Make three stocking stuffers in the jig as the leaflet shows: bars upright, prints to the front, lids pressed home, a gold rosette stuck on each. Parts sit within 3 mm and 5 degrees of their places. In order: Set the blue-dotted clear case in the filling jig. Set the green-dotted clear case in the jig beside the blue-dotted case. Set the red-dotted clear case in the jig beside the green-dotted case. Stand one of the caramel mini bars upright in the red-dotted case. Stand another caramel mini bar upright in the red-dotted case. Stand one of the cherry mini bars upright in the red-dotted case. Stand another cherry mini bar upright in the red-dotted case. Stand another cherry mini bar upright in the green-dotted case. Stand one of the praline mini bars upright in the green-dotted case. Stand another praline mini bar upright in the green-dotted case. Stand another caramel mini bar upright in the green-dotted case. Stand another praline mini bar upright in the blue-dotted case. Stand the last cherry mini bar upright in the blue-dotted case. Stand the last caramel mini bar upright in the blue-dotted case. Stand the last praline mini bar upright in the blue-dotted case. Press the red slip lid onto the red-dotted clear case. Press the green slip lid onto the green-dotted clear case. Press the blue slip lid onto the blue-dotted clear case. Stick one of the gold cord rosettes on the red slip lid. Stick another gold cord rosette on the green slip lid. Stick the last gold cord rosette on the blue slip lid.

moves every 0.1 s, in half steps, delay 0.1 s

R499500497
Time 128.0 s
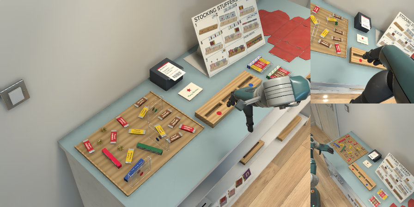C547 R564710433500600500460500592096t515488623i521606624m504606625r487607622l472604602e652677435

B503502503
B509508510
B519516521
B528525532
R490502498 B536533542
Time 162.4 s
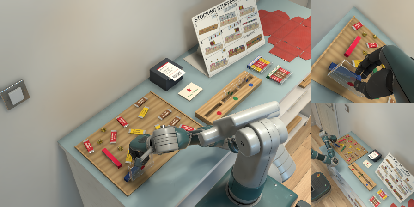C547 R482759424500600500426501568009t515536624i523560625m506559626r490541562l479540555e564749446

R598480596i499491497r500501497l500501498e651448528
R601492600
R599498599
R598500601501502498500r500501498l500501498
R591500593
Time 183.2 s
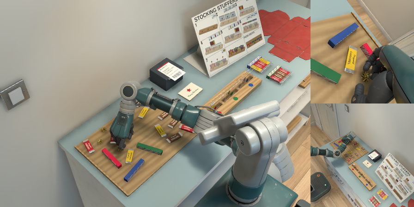C547 R465778457500600499462500408016t517525606i517569608m506543574r490540566l478539559e544738447

R503518493
R505528493
R502528494
R502524496
R502516496
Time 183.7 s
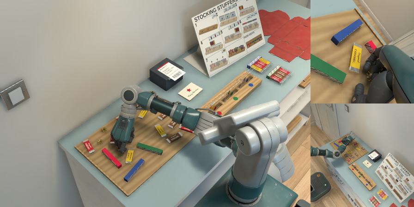C547 R466783457500600500462500408016t517525606i517569608m506543574r490540566l478539559e544740446

R507506494
R515502489
R525498487
R528498486
R520488489
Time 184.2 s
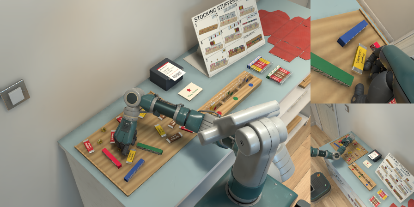C547 R469785455500600500462500408016t517525606i517569608m506543574r490540566l478539559e548742446

R508476492500502500500
R502466496500512500500
R502468496499526497500
R504476495498546495500
R505486493496562494500
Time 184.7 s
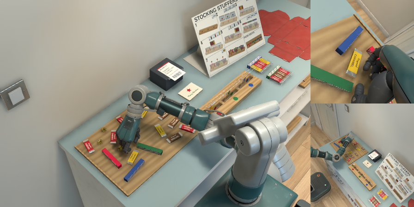C547 R471779454501600499451500413016t517525606i517569608m506543574r490540566l478539559e553743447

R506492492495572496500
R506496492495574496500
R506498492494574498500
R508500492494574498500
R508502491492574499500
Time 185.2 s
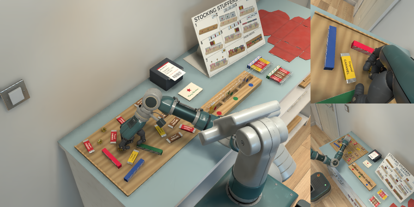C547 R473778453503600493409500458016t517525606i517569608m506543574r490540566l478539559e566749445

R506500492492574499500
R506502492494570499500
R506500492496566500500
R506502492496552500500
R503500493496538500500
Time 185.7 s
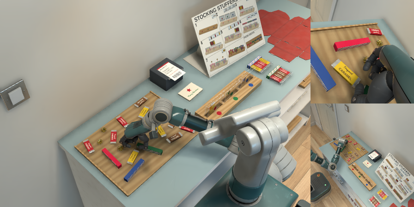C547 R474778451497599487401499517016t517525606i517569608m506543574r490540566l478539559e575756440

R502500496498520499500
R500498496500508500500
hold
hold
R501500498
R501504498500504500500
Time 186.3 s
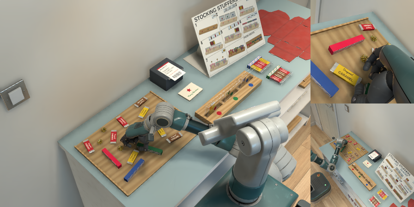C547 R474778451495599486405500530016t517525606i517569608m506543574r490540566l478539559e577758438

R503514497500512500500
R504524495500514500500
R503530497501510498500
R501526498
R499520497
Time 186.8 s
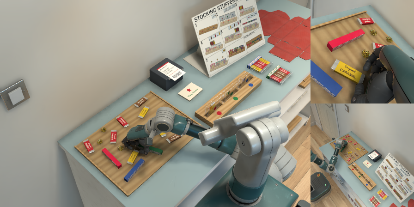C547 R475782451495599486407500537016t517525606i517569608m506543574r490540566l478539559e578760436

R499512497
hold
R501500498
hold
hold
R501502498
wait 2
Rt500503500i501497500
Rt500505500i501495500
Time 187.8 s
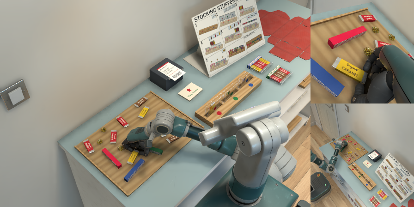C547 R475785451495599487407500537016t518525606i517569608m506543574r490540566l478539559e578761435

hold
R500502496i500495500
Rt500501500i499500500
Rt500500499i500498499m500500499
Rt500503498i501495498m500500497r500500497l501501498
Rt500505498i501493497
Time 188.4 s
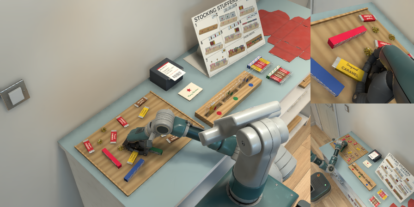C547 R475786451495599487407500537010t517528606i518564607m506543574r490540566l478539559e578761435

R501498498m500500497r500500497l501501497
R501478498t500507498i501492497m500500497r500500497
R501450498500496500500m500500497l500500498
R506414501502490501500m500500497r500500497l500500498
R517396507503484499500
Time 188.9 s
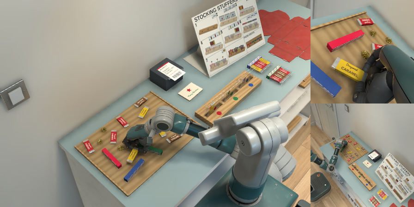C547 R475780451495599487407500536009t517530606i518564608m506543569r491540561l479540555e577760436

R540394524505470498500t501506497m500500497r499500497l500501498
R566408539510456498500
R586432552513446499500m500500497r500501498l500501498e557446540
R596456556516442498500e567454526
R599470560520442500500
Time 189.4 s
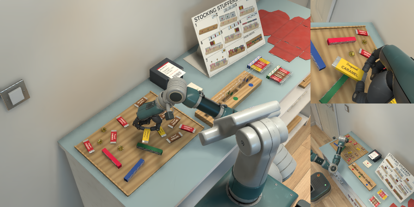C547 R489758460499600494400499503009t518530606i518564608m506543564r490541557l478541553e583747447

R600476560527444503500m500501499r499501499l500501498
R599478558534448508500
R598478555538452512500t499505498i501493497m500501499r500501499
R596478554542456518500t499502499i501495498r500502499e596470474
R595480554545460522500t499501499i501496499r500501500l500499501e593480461
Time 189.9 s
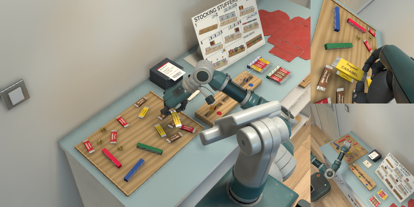C547 R514752477490597520409499459009t518530606i518564608m506545563r490542556l478542551e604737448

R593482553547464527500t500502499i501495498m500500501r500500501e584500447
R590482554549470532500e562528435
R590484554550474536500t500504498i501494497l501500500e539558425
R590484554549480538500i501493497r500501499
R590488554550486541500t500505498i501492497m500500499
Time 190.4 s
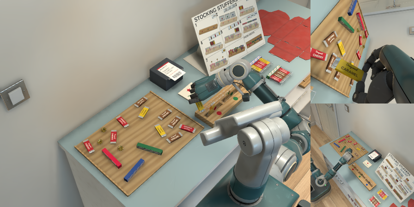C547 R536746492456575550424499435009t518530606i518564608m506545564r490542557l478541551e623740434

R589490551549488543500t500506497i501492496
R582496546547490542500
R571502541544492540500
R548512529535496535500
R526518515524498525500
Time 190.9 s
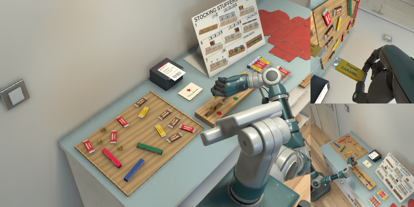C547 R556743505432530567430500428009t518530606i518564608m506545563r490543556l478541551e619756420

R508514506513498514500
Rt500504498i501494497l500501500
Rt500501499i501496498
Rm500500501r500500501l500500501
Rm500500502r500499501
R499504497503502499500t499502499
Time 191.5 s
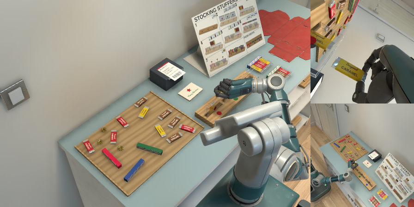C547 R558745507429518568431499428010t518529606i518564608m506545563r490543556l478542551e614761418

R499510497507502499500
R500518496506500501500
R500520496
R499526497
R499532497
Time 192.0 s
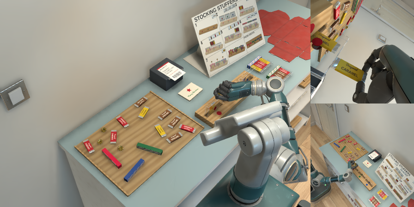C547 R558748507429516569431502428010t517530606i518564608m506545565r490542557l478542552e613762416

R499542497
R498550495
R496548494
R496536494
R498520495
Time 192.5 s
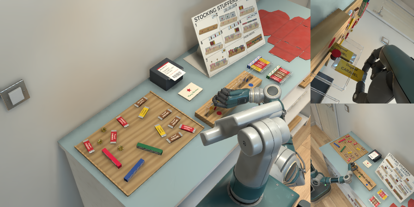C547 R558759506429516569431502428010t517530606i518564608m506545565r490542557l478542552e611765414

hold
hold
hold
R499498497499500502500
R499498497498500504500
hold
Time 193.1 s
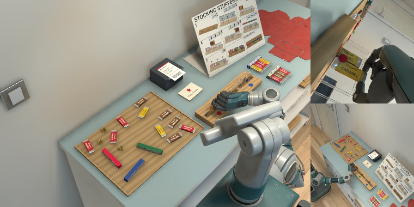C547 R557762506429516569431501428010t517530606i518564608m506545565r490542557l478542552e610766413

R501498498501500503500
hold
R499498497
hold
hold
Rt500501499i500497499
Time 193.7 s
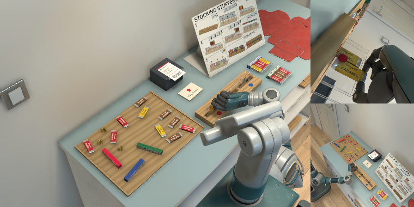C547 R557762506429514569431500428010t517530606i518564608m506545565r490542557l478542552e610766413

Ri500499500
Rt500499500i500501500
Rt500498500i500501500
Rt500497500i500502499
Rt500497500i500502499
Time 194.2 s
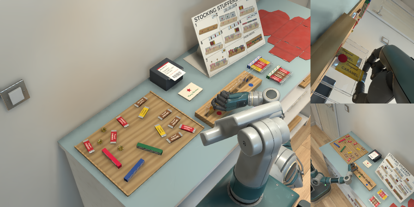C547 R557762506429514569431500428012t517528606i518565608m506545565r490542557l478542552e610766413

Rt500497500i500503500
Ri500503500m500499504r500499504l500499501
R499494497m500499507l501497503
R495476496497500497500i499501500m500499507l500499503e515488506
R486456492492500492500m500500505r500500502
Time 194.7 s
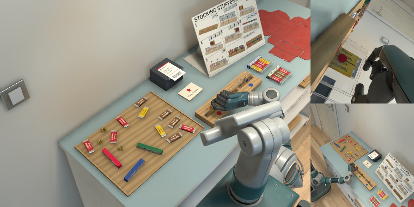C547 R557761506429514569431500428016t517525606i518569607m506543570r490541561l478539554e610766413

R454452485485502485500m500500503r500500502l500500502
R417462475477506477500
R386480466471508472500r500500502
R373496461467508471500r500500502l500500502
R369506461465510470500
